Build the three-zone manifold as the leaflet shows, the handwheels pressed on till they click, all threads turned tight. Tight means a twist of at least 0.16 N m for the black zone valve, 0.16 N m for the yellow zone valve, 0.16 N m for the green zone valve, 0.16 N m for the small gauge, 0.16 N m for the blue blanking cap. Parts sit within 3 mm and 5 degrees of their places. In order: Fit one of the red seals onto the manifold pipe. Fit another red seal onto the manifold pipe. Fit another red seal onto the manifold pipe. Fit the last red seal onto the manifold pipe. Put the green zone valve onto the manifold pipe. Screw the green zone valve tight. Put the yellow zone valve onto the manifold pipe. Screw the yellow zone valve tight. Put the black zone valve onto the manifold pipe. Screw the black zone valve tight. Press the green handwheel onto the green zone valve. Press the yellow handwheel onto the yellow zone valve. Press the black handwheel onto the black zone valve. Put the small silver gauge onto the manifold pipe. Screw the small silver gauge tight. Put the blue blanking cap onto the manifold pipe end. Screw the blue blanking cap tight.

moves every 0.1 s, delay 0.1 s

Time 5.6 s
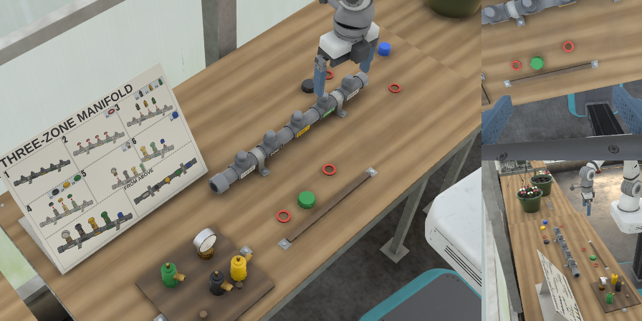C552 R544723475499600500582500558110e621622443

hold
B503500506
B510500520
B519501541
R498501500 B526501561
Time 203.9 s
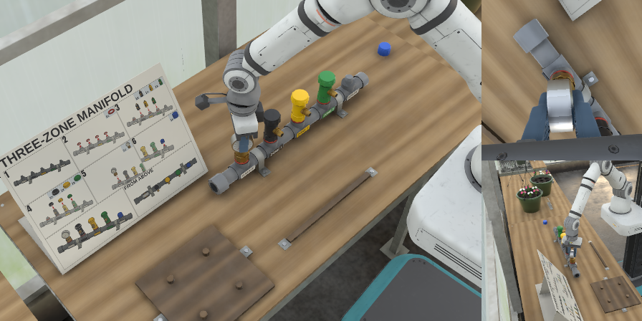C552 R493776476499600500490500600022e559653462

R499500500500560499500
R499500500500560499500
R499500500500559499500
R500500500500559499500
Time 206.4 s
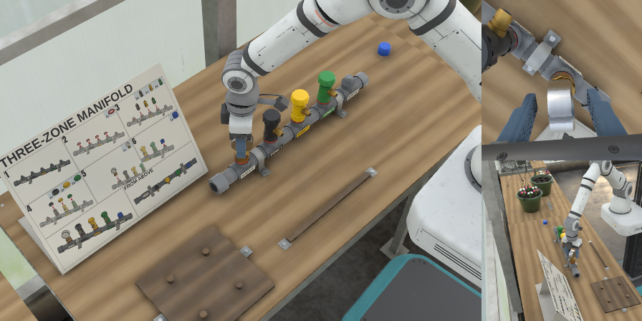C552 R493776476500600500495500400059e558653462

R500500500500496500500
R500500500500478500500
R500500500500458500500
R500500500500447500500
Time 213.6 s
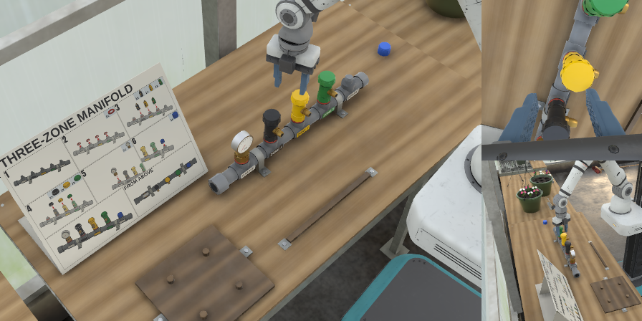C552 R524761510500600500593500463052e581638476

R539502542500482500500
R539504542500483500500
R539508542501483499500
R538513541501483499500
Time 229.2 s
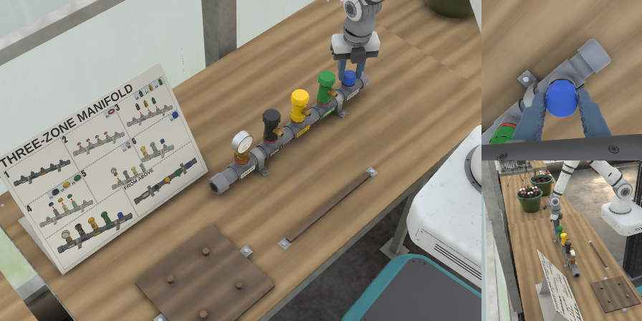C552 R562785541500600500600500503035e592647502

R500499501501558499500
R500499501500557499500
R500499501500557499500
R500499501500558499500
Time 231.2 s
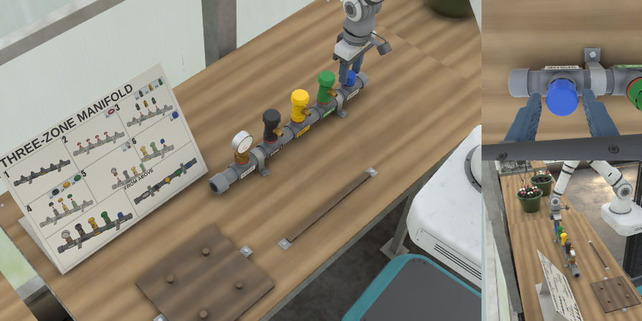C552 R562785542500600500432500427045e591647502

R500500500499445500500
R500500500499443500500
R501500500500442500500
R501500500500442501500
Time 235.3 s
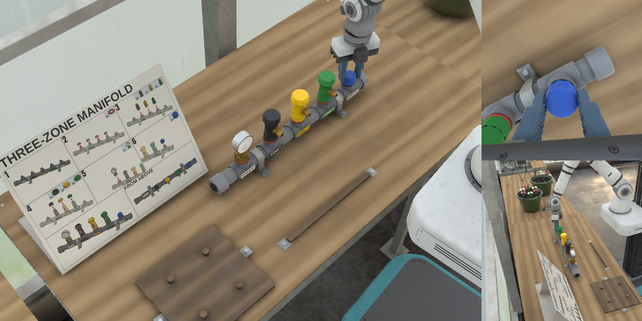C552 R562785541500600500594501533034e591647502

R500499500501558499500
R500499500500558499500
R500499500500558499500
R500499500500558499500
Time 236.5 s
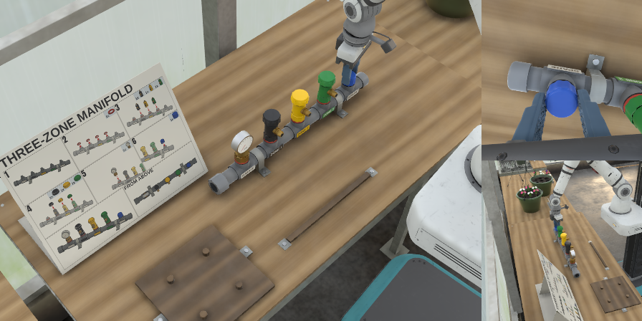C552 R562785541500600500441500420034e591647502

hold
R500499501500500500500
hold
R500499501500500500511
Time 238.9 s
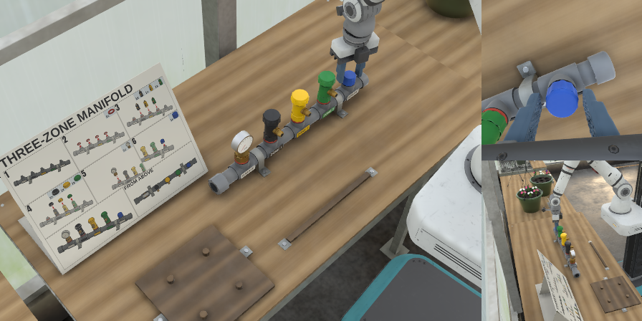C552 R562785541500600500586500552045e591647502

R500500500500442500500
R500500499499442500500
R501500500500443500500
R501500500500443500500
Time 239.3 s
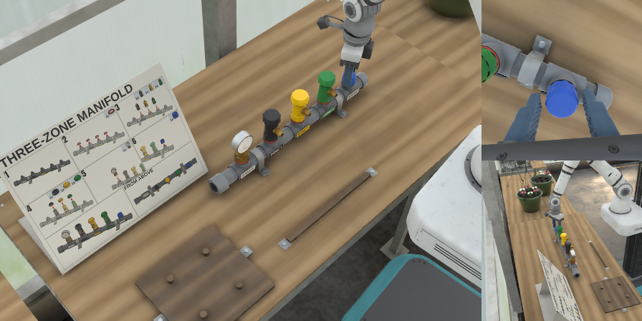C552 R562785541500600500530500595045e591647502

R500499500500442500500
R500499500500446500500
R500500500500465500500
hold
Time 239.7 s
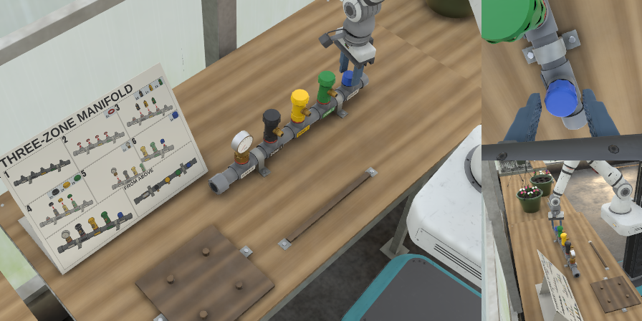C552 R563785541500600500446500584045e591647502

hold
R500499500500500500500
hold
hold
R500500500500500500479
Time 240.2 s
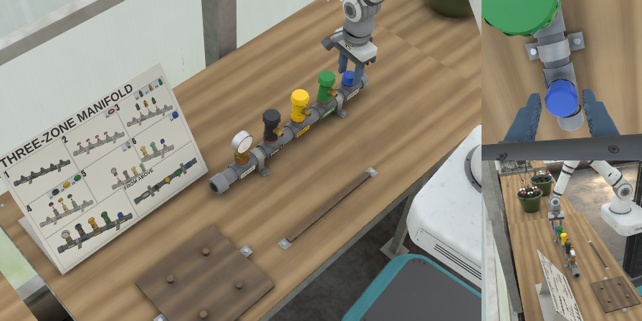C552 R562785541500600500442500581045e591647502

hold
hold
hold
R500500500500504500500
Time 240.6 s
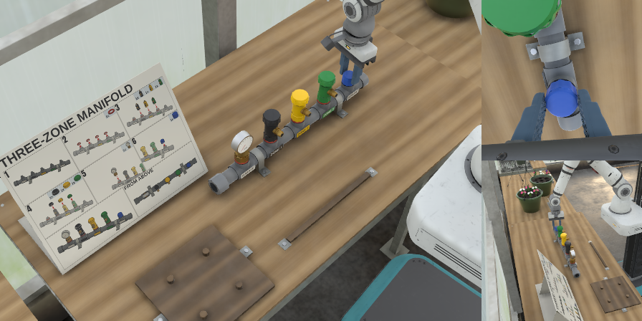C552 R562785541500600500442500581035e591647502

R500500500500523500500
R500500500500545500500
R500500500500557500500
R500500500500559500500
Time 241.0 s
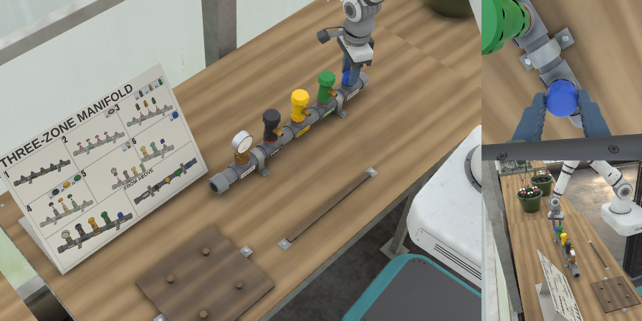C552 R562785541500600500470500595035e591647502

R500500500501559500500
R500500500501559500500
R500500500500559499500
R500500500500558499500
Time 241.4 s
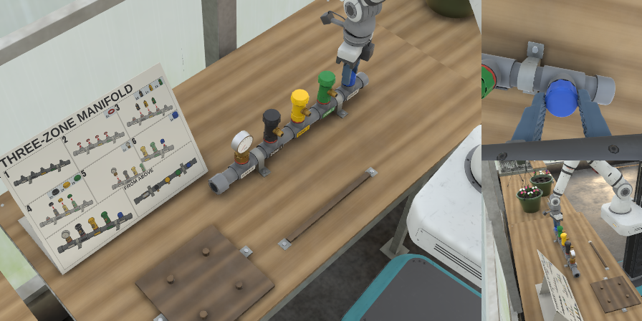C552 R562785541500600500560500580035e591647502

R500500500501558499500
R500500500501559499500
R500500500501559499500
R500500500500559499500
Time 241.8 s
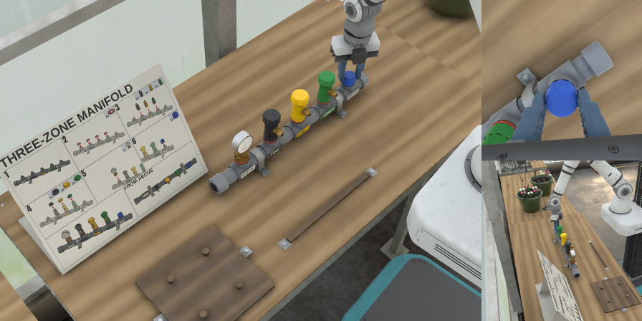C552 R562785541499600500600501510035e591647502

R500500500500559499500
R500500500500559499500
R500500500500559499500
R500500500500559499500
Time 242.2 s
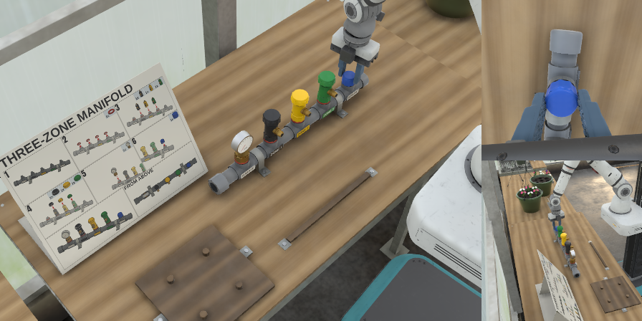C552 R562785541499600500581501441035e591647502

R500500500500559499500
R500500500500558500500
R500500500500551500500
R500500500500543500500
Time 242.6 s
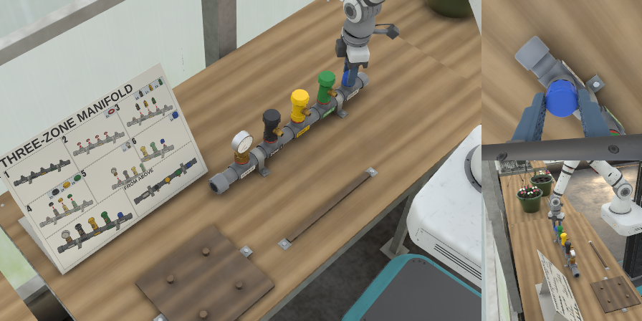C552 R562785541500600500511500401035e591647502

R500500500500534500500
R500500500500527500500
R500500500500519500500
R500500500500512500500
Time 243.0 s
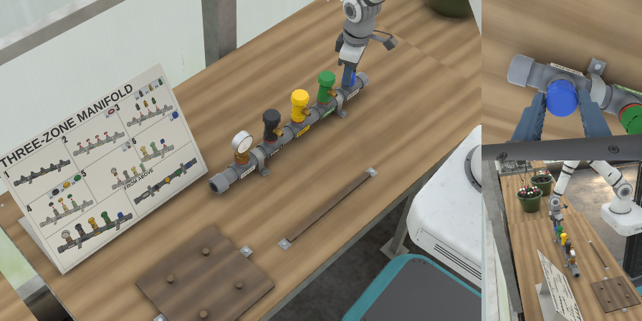C552 R562785541500600500458500409035e591648502

R500500500500506500500
hold
R501500500500501500500
hold
R501500500500501500518
hold
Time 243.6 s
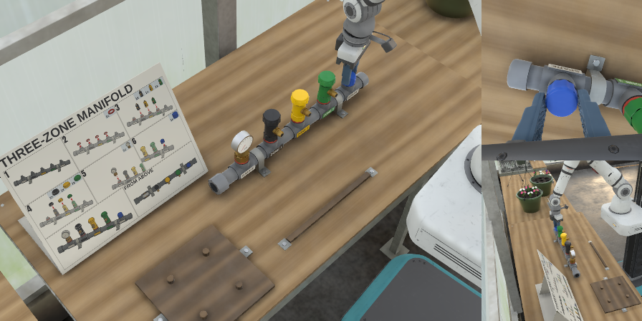C552 R562785541500600500452500413034e591648502

hold
hold
hold
hold
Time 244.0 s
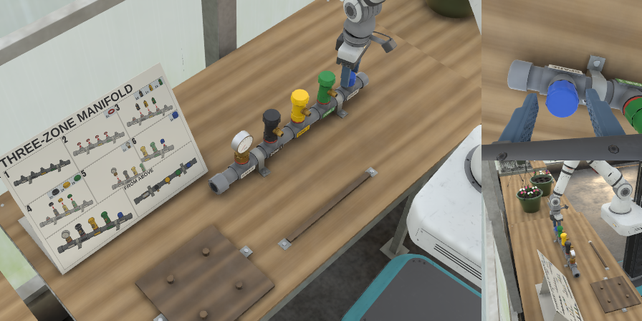C552 R563785541500600500451500413052e591648502

R500486500
R500473500500498500500
R500466500500487500500
R500468499500474500500
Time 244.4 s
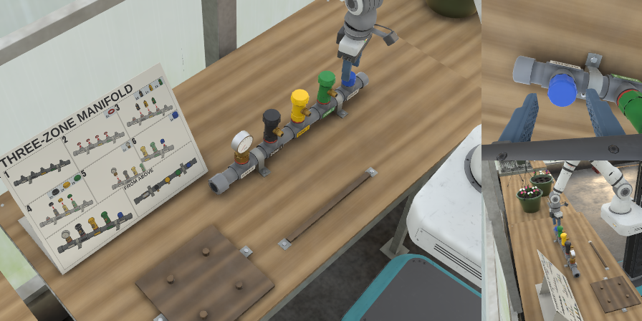C552 R563778541500600500453500412052e593644500

R500470499500461500500
R502472497499453500500
R505473495499448500500
R507475493500447500500
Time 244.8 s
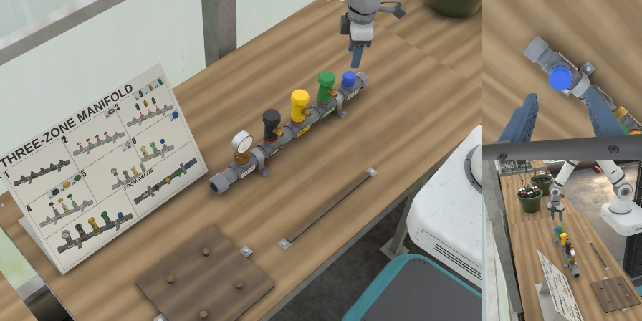C552 R563766540500600500509500400052e598638493

R510477490500447500500
R512478487499447500500
R514481486499447500500
R515484484500447500500
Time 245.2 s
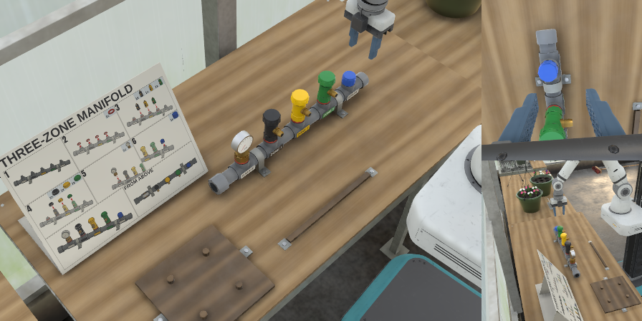C552 R567757536500600500575500434052e604632485

R516487482500447500500
R517489481499447500500
R518490481499447500500
R518491481499447500500
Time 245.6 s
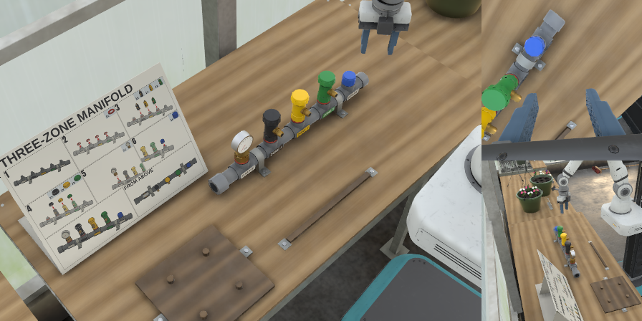C552 R574751529500600500600500503052e610626477

R517491481500449500500
R515492483500454500500
R510495490500471500500
R504498496499488500500
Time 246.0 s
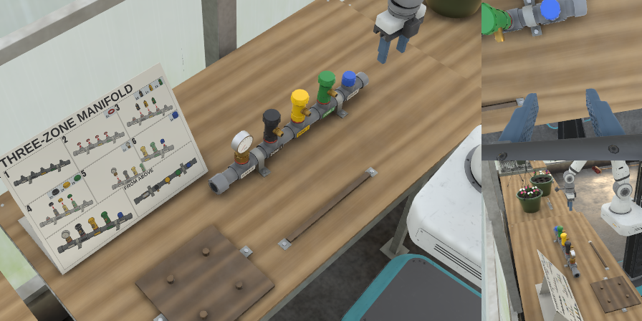C552 R581748522500600501575500566052e616623469

hold
hold
hold
hold
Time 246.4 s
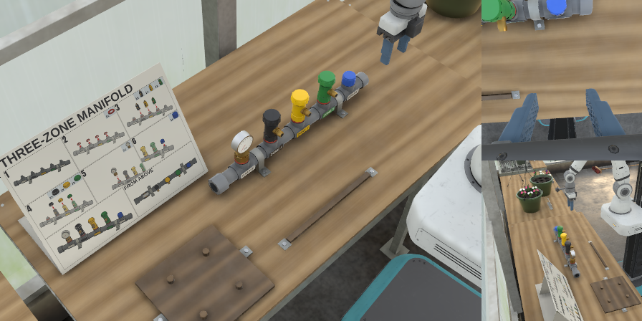C552 R582748521500600500572500569052e617622468

hold
hold
hold
hold
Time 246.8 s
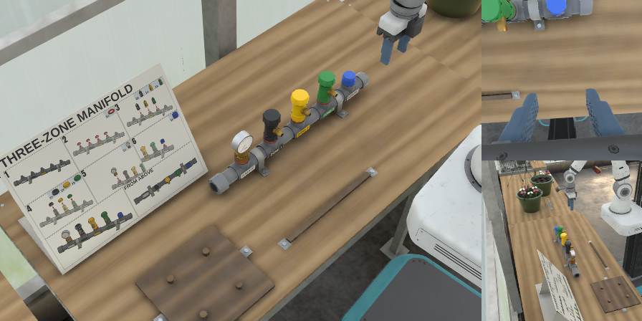C552 R581748521500600500572500569052e617622468

hold
hold
hold
hold
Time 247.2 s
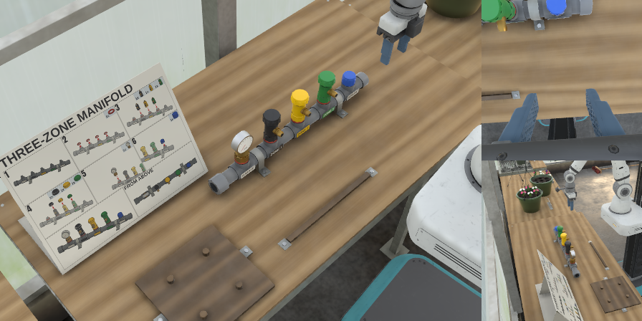C552 R581748521500600500572500569052e617622468

done
